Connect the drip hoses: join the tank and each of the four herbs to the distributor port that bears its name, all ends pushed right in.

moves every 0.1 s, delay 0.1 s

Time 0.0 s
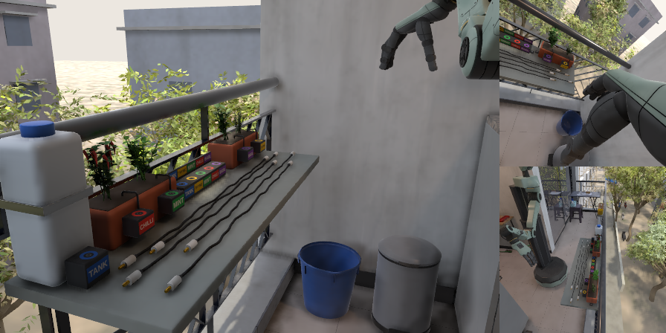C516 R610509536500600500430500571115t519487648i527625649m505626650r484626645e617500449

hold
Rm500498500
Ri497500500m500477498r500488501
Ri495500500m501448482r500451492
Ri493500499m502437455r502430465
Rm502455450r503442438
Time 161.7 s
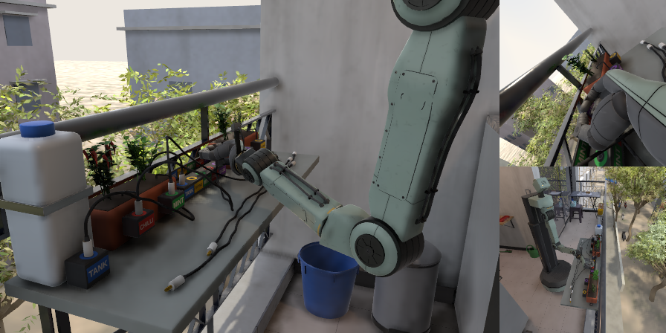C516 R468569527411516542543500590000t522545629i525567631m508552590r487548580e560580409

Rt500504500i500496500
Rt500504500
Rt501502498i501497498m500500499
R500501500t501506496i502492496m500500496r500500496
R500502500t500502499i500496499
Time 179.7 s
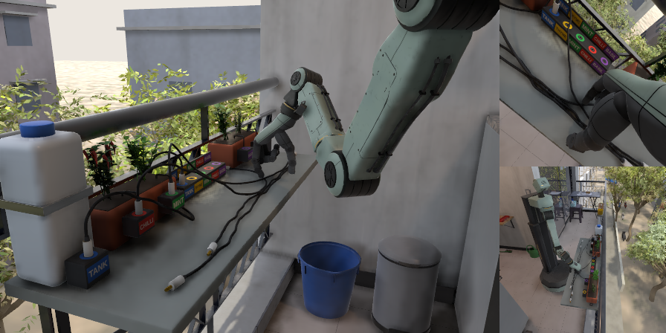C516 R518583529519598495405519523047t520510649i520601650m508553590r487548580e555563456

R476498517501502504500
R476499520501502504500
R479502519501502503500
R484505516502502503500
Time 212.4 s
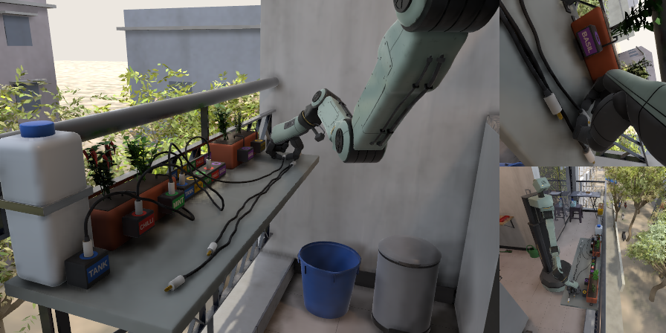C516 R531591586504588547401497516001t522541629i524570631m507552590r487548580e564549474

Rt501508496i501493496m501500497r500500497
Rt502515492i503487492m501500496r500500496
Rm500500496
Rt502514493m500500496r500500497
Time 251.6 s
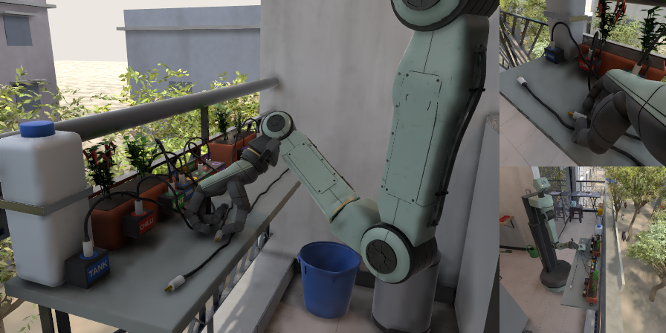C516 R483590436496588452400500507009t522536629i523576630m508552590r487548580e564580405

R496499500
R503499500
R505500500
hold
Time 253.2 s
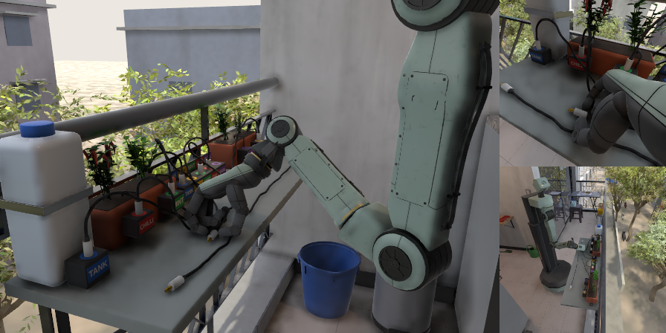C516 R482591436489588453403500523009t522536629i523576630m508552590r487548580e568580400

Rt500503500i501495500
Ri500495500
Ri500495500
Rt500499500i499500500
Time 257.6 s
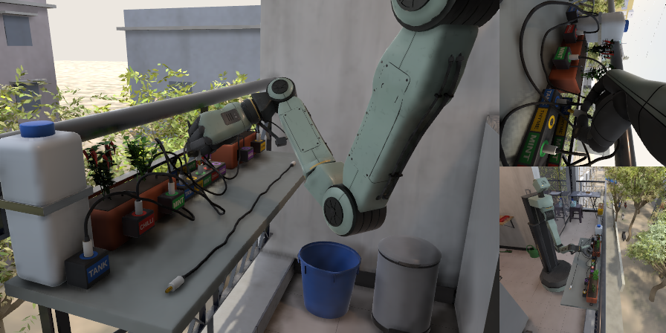C516 R465565498433560543439489421000t522542629i524567631m508554576r486552567e552573433

R491513510511491509500
R493510507511491508500t502515492i500485490
R495507504509492507500t501511494i498489493m500501499r500500499
R498504502505496504500t502509496i498491495
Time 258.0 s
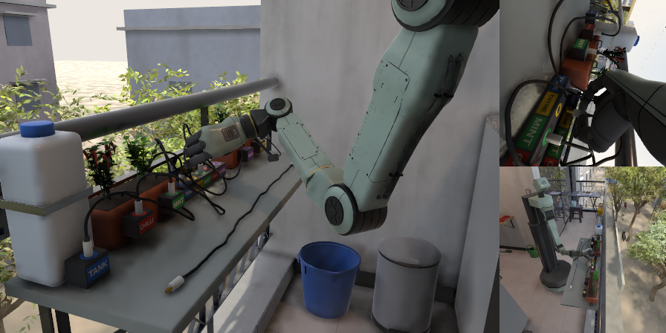C516 R461569502421546542451494413000t521542629i529567632m508554576r486552568e552573434

Ri499491495
R500500500500500500500
Rm500499501
hold
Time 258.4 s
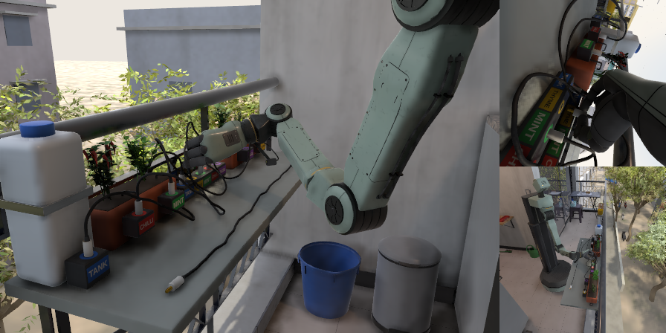C516 R460570502418541541454496411000t522542629i525567631m508555575r487552567e552573434

hold
hold
hold
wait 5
R502505499500500502500
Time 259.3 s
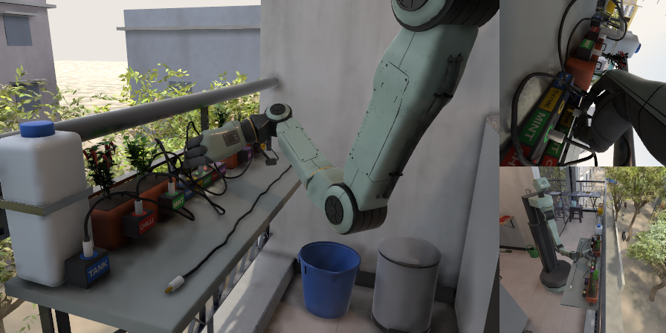C516 R460570502418541541454496411000t522542629i525567631m508554576r487552567e552573434

R503510498500499503500
R502509499
R500506500
R500505500
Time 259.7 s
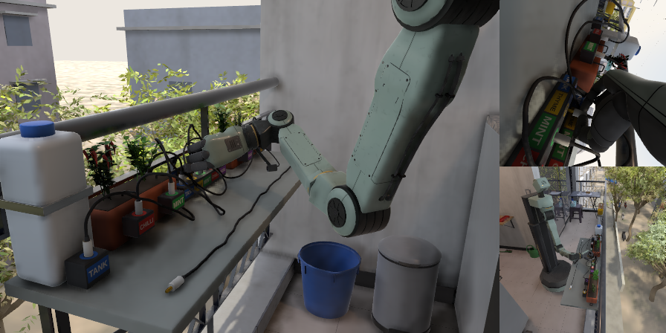C516 R461573502417538540455495411000t522542629i525567631m508554576r487552567e554574433

R500504500
R500503500t502511495i502489494r500500501
Rt502513494i502487493
Rt502515493i502485492
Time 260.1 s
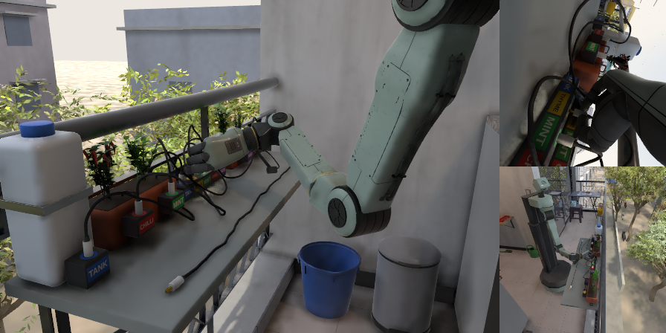C516 R461574502417538540455495411000t522542629i525567631m508554576r487552567e554574433

Rt503517492i503484490
Rt503519490i503482488
Ri503481487
Rt504519490i504481488
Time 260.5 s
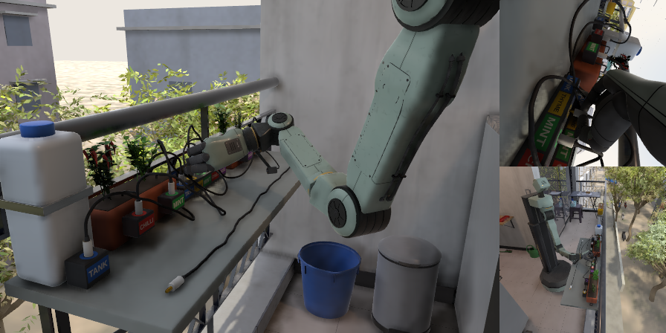C516 R461574502417539540455495411000t521542629i524567632m508554576r486552568e554574433

hold
R499503500499500499500
R499505501498500498500
R499506501499499498500
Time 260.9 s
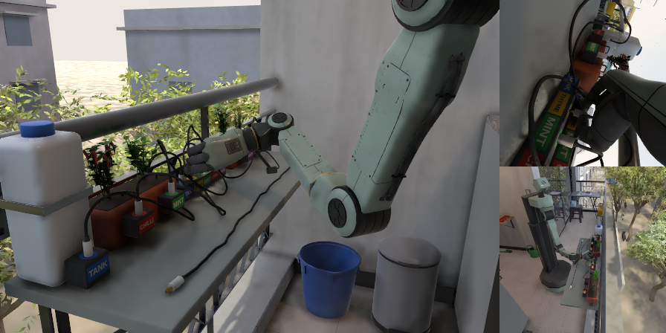C516 R461574502417539540455495411000t521542629i525567632m508554576r486552568e554574433

R499506500499497499500
R499505500500496499500
R500504501500496499500
hold
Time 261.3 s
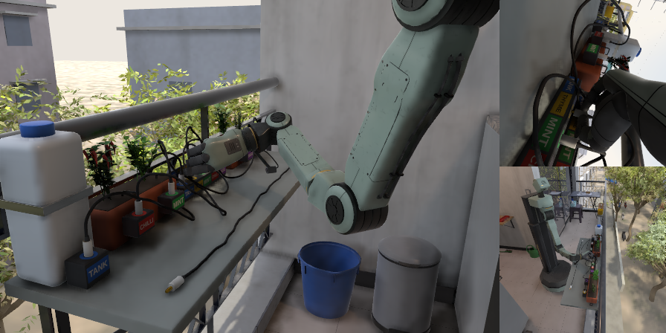C516 R461575502416541536458495409000t521542629i525567632m508554576r486552568e553573435

R500504500500499500500
hold
hold
R499503500t504518490i504482488
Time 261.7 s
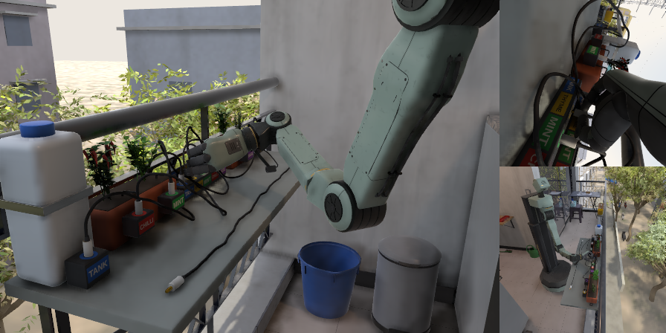C516 R461575502415541535460495408000t521542629i525567632m508554576r486552568e552573436

R499502501t503512494i502489493m500499505r500498504
R499500501t502502498i500500497m500499510r500499506
R499497501501500499500t502497500i500506499m500501509r500497509
R498492501502500499500i499506499m500500509r500499507
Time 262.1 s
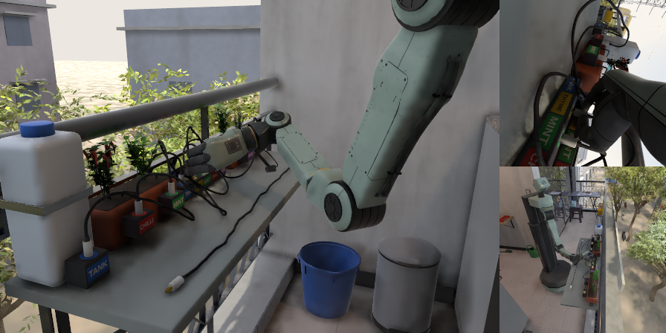C516 R461575502416541535460495408000t521542628i524569631m508552583r487551572e552572436

R498489502503500499500t501505498i501495498m500500505r500498505
R499491501t502519491i503481491m500499500r500499500
R499494501502500499500t504528483i506473483m500500496r500500496
Rt504526484
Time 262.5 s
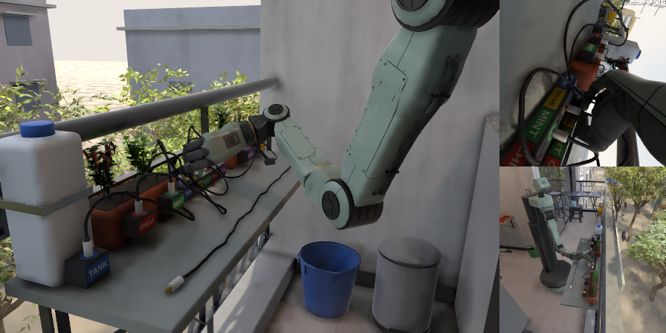C516 R460571503416541536460499408000t523545627i529568630m508553588r487548578e551572437

Ri501476483m500500496r500500497
R501501500t504522487m500500496r500500497
R501502500m500500496r500501497
R501505500t505523486i506475483m500500496r500501497
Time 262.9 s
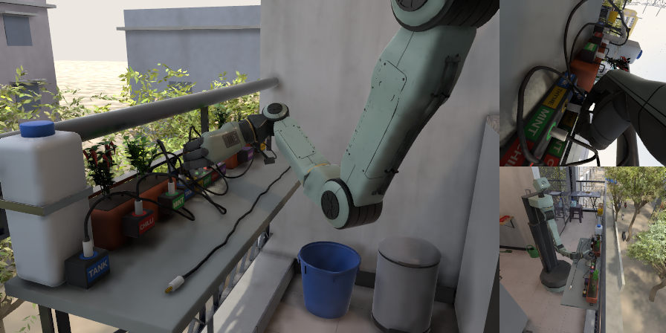C516 R460571503416541536460500408000t522549625i525567629m508553582r487549573e551572437

R501508500t505524485i506474482m500500496r500501497
R501512500
R500517500i506474481m500501497r500501498
R500521501499501499500t506524484i506473480r500501498
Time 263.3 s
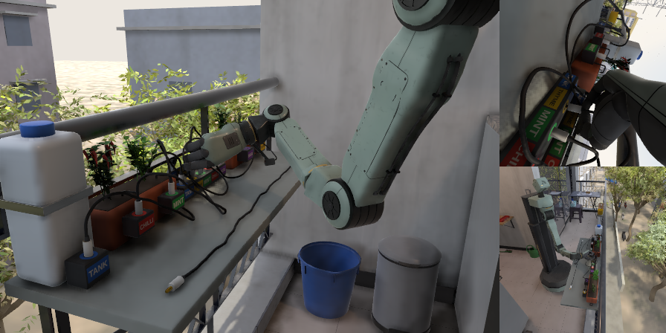C516 R460572503416540537460500408000t521549625i525567629m508553578r487550569e551572437

R501525501499503499500
R501528501499504499500
R501531501500504498500
R501532502500503498500
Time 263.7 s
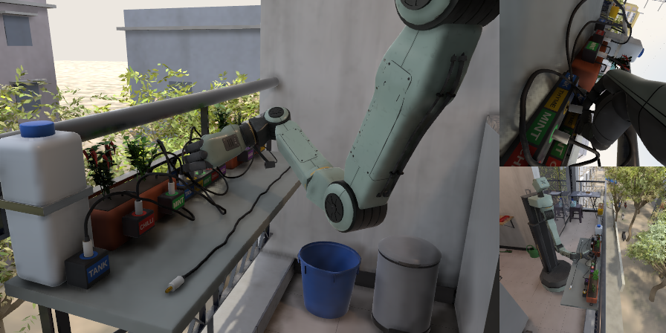C516 R460573503418539540456500410000t519550624i525567629m508554576r486551568e552573435

hold
R497504504499500500500
hold
hold
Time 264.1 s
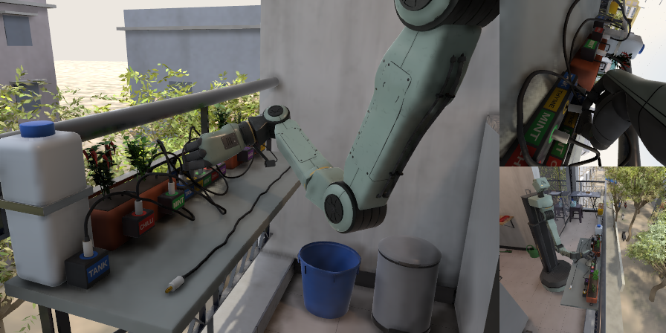C516 R459572504418541541455498411000t521553622i525565629m508554576r486551568e552573436

Rt506520489i506474482m500500499r500501500
hold
hold
R500506499t506522487i506473479
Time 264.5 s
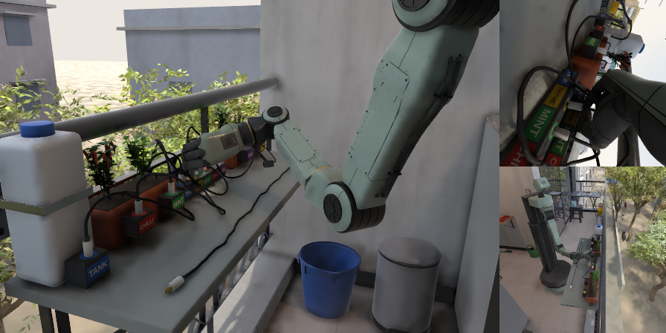C516 R459572504418540541455498411000t521553623i525565630m508554575r486552568e552573436

R500505499
R500504499
hold
R503505498t507524483i506475480
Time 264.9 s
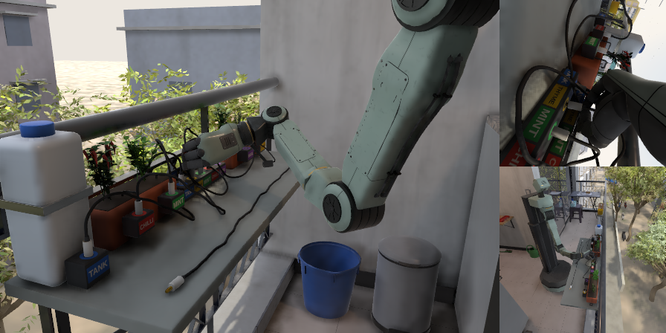C516 R458572504418540541455498411000t521553625i526562629m508554575r486552568e552573435

R509510495
R513515493
R512520492t508525482i507473478
R510523493t508526481i507472477
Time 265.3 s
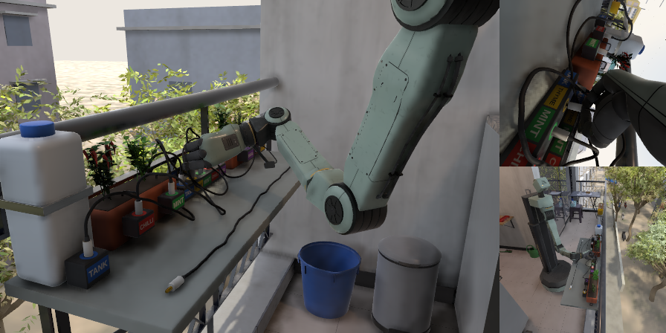C516 R460572504418538542454499411000t519553626i525563631m508554575r486552568e552573434

R510526493
R509528493t509527480i507471475
hold
R509528493
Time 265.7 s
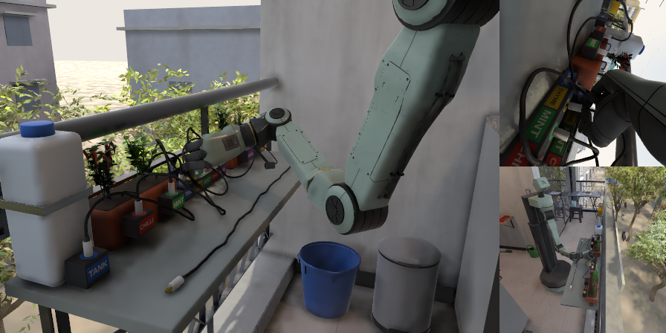C516 R460572504417538542454499411000t519554627i525564632m508554575r486552568e552573434

hold
hold
R509529497i508470474
R508529500
R506529501
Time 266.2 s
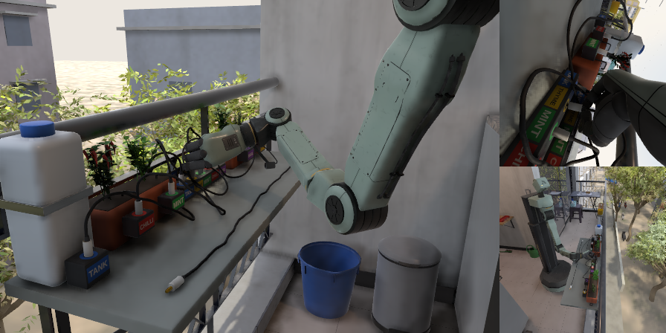C516 R460572504418538541455498411000t518554627i525564632m508554575r486552568e552573435

R502529501
R501523499t510526478i508468472
R504512494t513527478i507474475
R503512490
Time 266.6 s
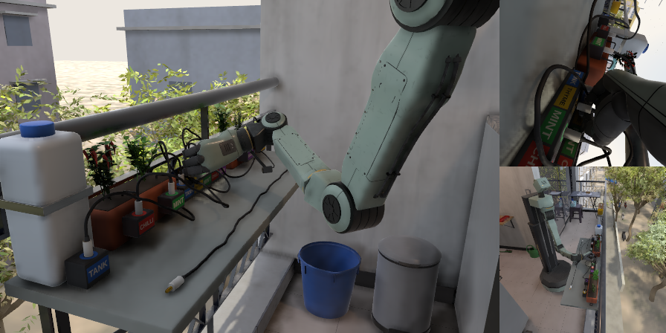C516 R458576505418540541455498411000t515557627i526559630m508554574r486552568e552573435

R505513488t514525480
R508513488i507475475
R511513487
R514513489
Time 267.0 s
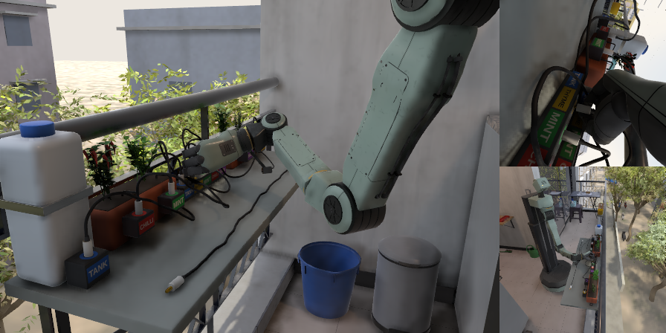C516 R458576504417539540455498410000t514559626i526557631m508554574r486552568e552573434

R516513492i507476473
R516513492
R516513492
hold
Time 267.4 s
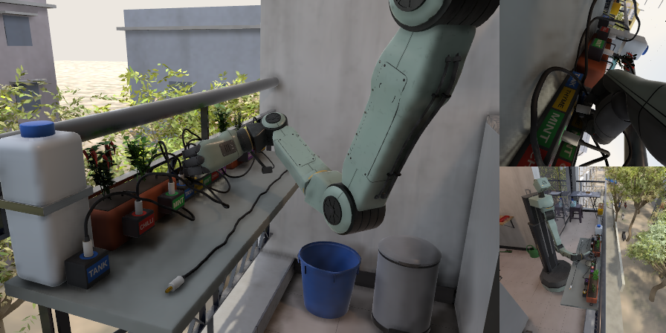C516 R458576504418539541455499411000t514559626i526557632m508554574r486552568e552573434

hold
R510510494t514521483i506478477
R506507497500500499500t513519485i506480479
R503505498t512517487i505481481
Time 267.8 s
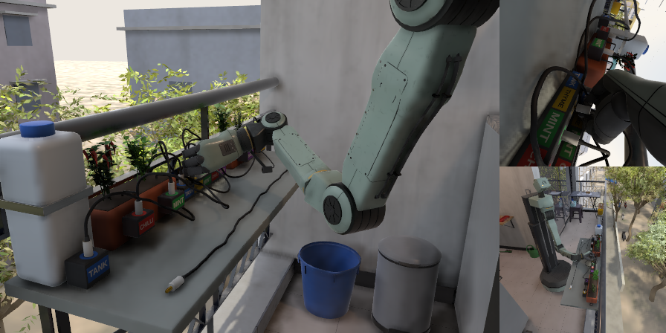C516 R458576504418540541455499411000t514559626i526557631m508554574r486552568e552573434

R501503499t512516488i505482483m500500502
R502503499501500500500t510509492i503489488m500501504r500499502
R502503498501499500500t506494499i500504496m500497508r500497507
Rt503484502i498514499m499498515r500499508
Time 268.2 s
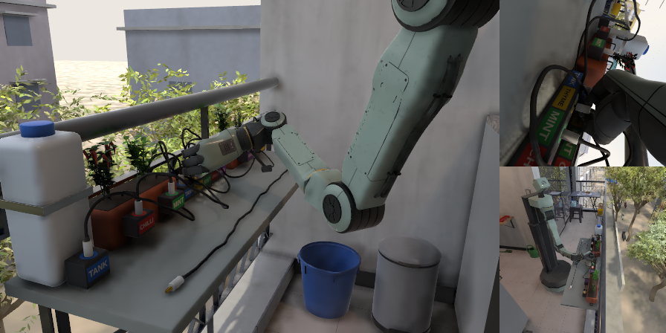C516 R458576504417540540456499410000t513557626i526558631m508553575r487550570e551573436

R502502497t509483503i498516500r500499507
R502499495i498515499m500501512r500499506
R501498495t507497502i500503498m500502508
R501496495t505493503i500504497m500502507
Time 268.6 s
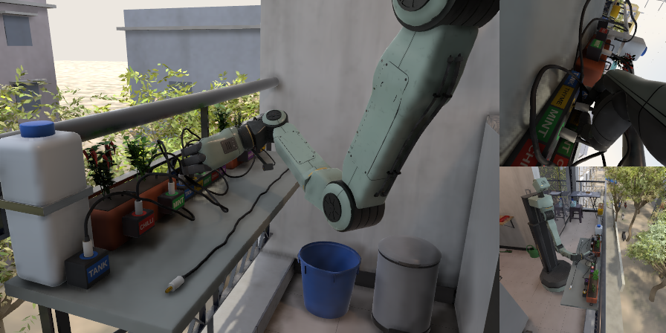C516 R459575504417540539457500410000t521547626i524572632m508551587r487549578e551572436

R502493495t504489503i500505497
R503492495t502488502i500505496m500503506
R502493496t500489502i500503497
R501497499t499496500i500501499m500500499
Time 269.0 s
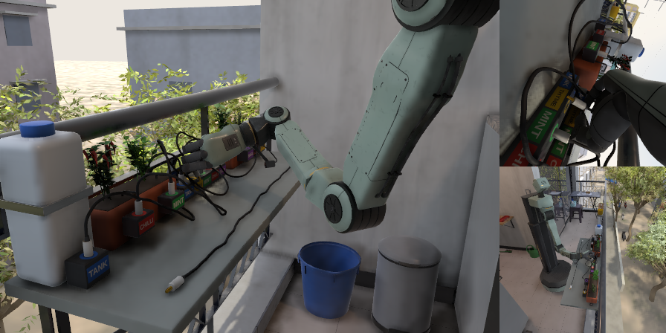C516 R460572503417540539457500410008t525537629i524576629m508553593r487549580e552573435

Rt498503500
Ri499500501m500499497
Rt498504500i499500502m500499497
R500500500i499499502
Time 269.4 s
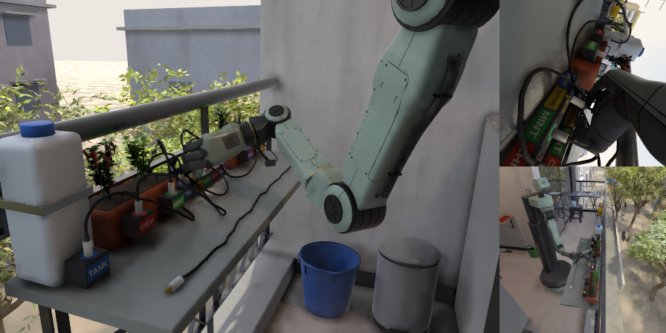C516 R460572503417540540456500410007t523538629i524576629m508553591r487549580e552573435

hold
Ri500499501
Ri500498501
hold
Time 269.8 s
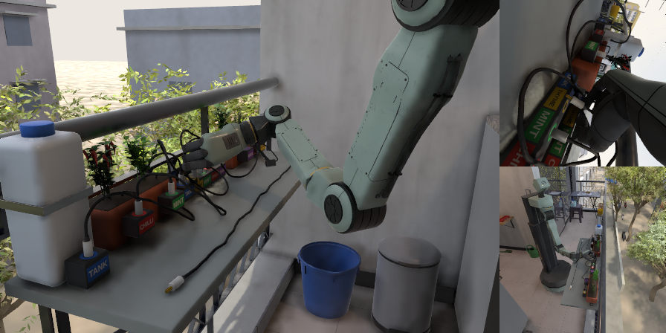C516 R460572503417540540456500410004t522540629i524575631m508552589r487549580e552573435

hold
hold
hold
Ri500500499
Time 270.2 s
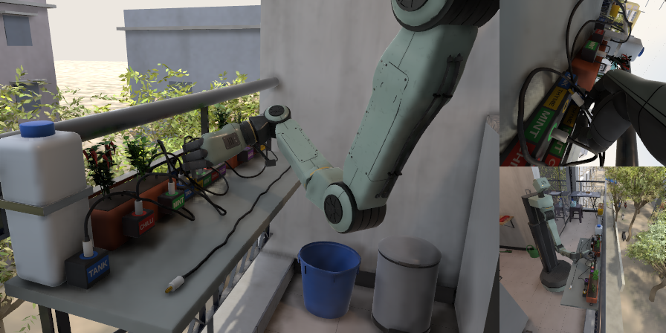C516 R460572503418540540456500410004t522540629i524574631m508552589r487549580e552573435

hold
hold
hold
hold
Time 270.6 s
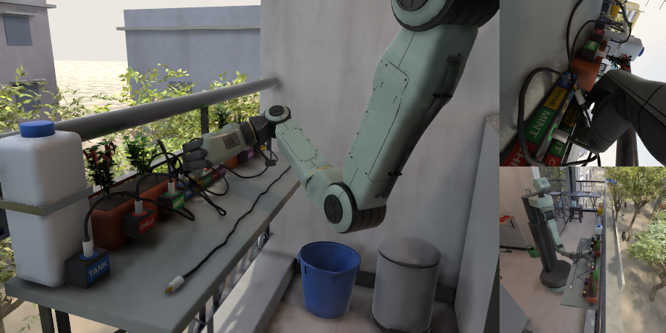C516 R460572503418540540456500410004t522540629i524574630m508552589r487549580e552573435

hold
R501501499494499497500
R502502499487499494500
R502502500484498493500
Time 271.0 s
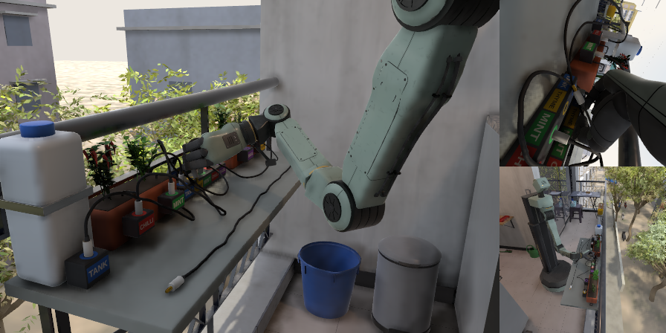C516 R461572502418545537457495410004t522540629i524574630m508552589r487549580e552572436

R502501500484498492500
R502500500484498492500
R501500499484498492500t500498499i500501500
R501501499484498492500t500496499i499503500
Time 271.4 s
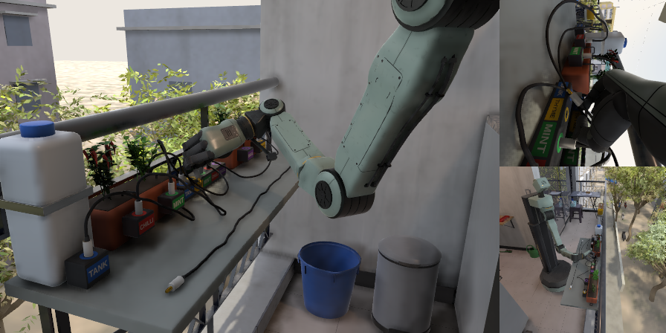C516 R462573502424561521458478412004t522540629i524574631m508552589r487549580e549569443

R501501499484498493500t500497500
R502501499485498493500i500502500
R502502498485498493500
R501503497487498494500
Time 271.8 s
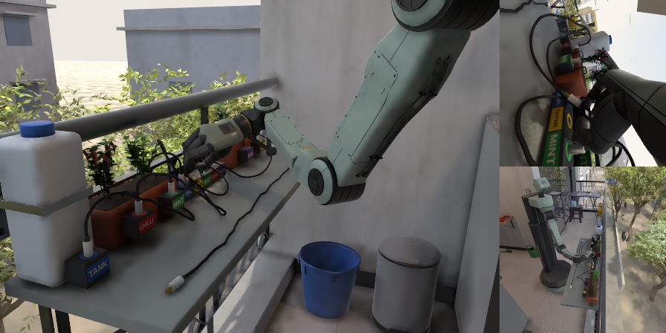C516 R463574500431572503457463418009t522537629i523577631m508552589r487549580e546564450

R501503497490498495500
R501503497494499497500
R501503497
hold
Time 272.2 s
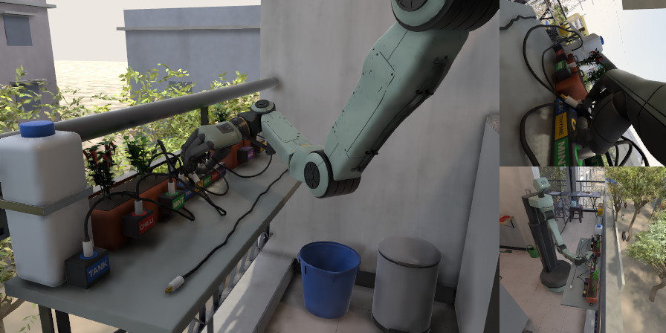C516 R463576499436576492456455422009t522537629i524577631m508552589r487549580e544562454

hold
hold
R499500498498499494500
R497499495495497488500
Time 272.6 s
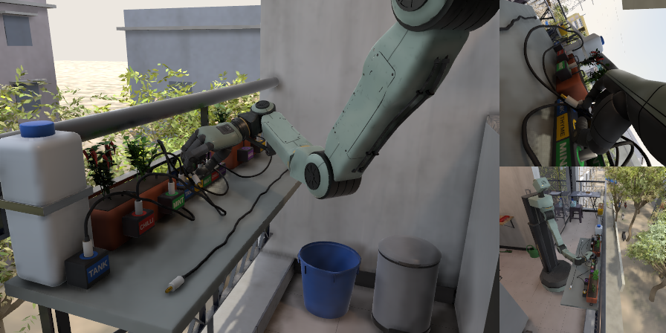C516 R463576498436577492456455422009t522537629i524577631m508552589r487549580e544562453

R495498495494497487500
R496499495494497487500
R498499497497498492500
hold
